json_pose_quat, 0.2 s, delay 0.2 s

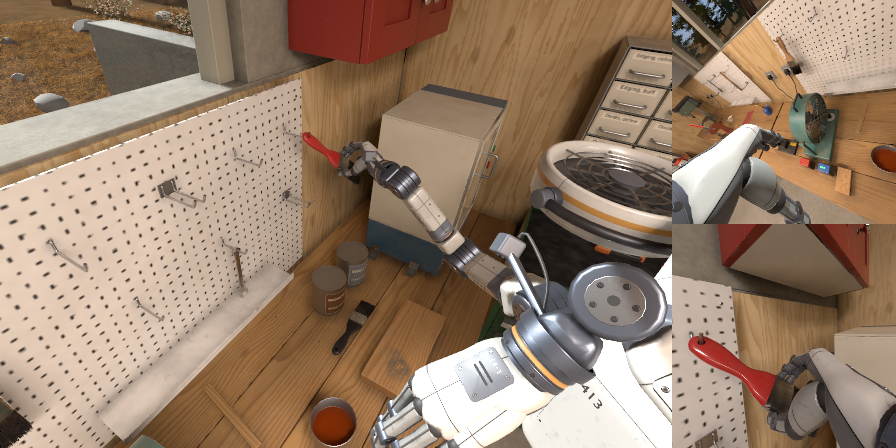R 296 -718 1343, 58 -59 -56, -35 -80 49, 45, tips 14 15 124, 24 75 125, 6 75 125, -10 43 56, -22 42 51. L 384 -15 1407, 0 0 -100, -100 0 0, 96, tips 15 12 123, 21 -106 124, 4 -106 125, -13 -107 122, -28 -104 102. Camera 546 123 1809, -22 -76 -61, -97 23 5
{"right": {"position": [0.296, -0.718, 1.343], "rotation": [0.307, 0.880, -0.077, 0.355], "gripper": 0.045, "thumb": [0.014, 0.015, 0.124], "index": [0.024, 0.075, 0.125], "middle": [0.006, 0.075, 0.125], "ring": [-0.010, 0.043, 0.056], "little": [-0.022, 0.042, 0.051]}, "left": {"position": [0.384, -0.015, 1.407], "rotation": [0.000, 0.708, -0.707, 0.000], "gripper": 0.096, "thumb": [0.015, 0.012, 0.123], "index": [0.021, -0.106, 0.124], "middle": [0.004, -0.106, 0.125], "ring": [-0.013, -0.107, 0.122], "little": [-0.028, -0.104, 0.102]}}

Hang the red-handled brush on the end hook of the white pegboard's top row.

{"right": {"position": [0.326, -0.711, 1.317], "rotation": [0.316, 0.814, -0.167, 0.458], "gripper": 0.030, "thumb": [0.017, 0.048, 0.115], "index": [0.022, 0.058, 0.122], "middle": [0.006, 0.060, 0.121], "ring": [-0.011, 0.043, 0.056]}}
